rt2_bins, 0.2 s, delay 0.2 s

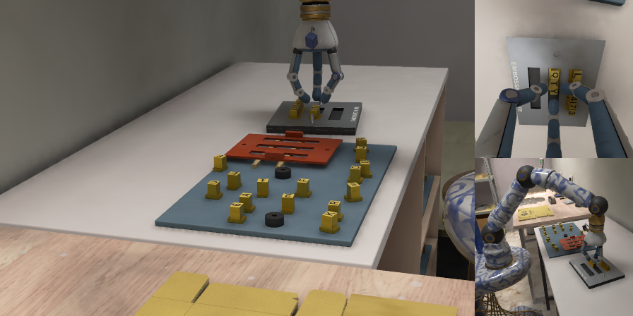R 503 -232 56, -2 8 -100, 93 -36 -5, 23, tips 0 -20 146, 18 10 146, -16 9 146. Base. Camera 165 1185 395, 32 -90 -31, -94 -33 -3

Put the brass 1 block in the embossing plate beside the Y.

0 126 170 129 126 127 167 210 128 128 128 128 128 128 128 128 128 128 128 128
